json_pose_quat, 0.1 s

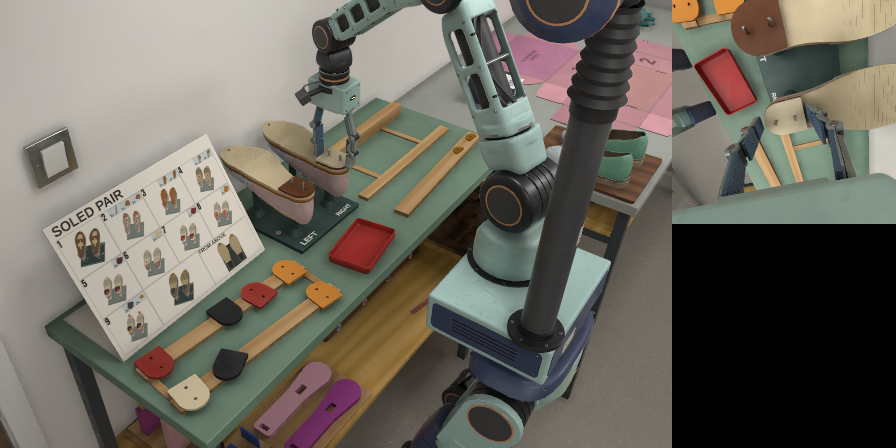R 506 -115 162, 0 0 -100, 100 0 0, 75. Base. Camera -278 934 1006, 47 -63 -62, -80 -60 0
{"arm": {"position": [0.506, -0.115, 0.162], "rotation": [0.001, -0.707, -0.707, 0.001], "gripper": 0.075}, "base": [0.000, 0.000, 0.000]}

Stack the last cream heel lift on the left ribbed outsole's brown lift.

{"arm": {"position": [0.506, -0.115, 0.166], "rotation": [0.001, -0.707, -0.708, 0.001], "gripper": 0.081}}
